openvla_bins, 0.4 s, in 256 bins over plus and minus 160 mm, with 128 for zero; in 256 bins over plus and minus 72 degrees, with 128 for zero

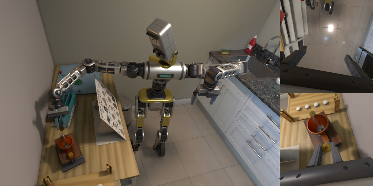R -467 205 1055, 13 99 9, -95 15 -28, 25. L 369 56 1055, -8 75 65, 99 0 13, 110. Base. Camera 1047, 8 -75 -66

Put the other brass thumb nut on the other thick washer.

131 143 128 130 127 129 50 128 128 128 128 128 128 255 128 128 128
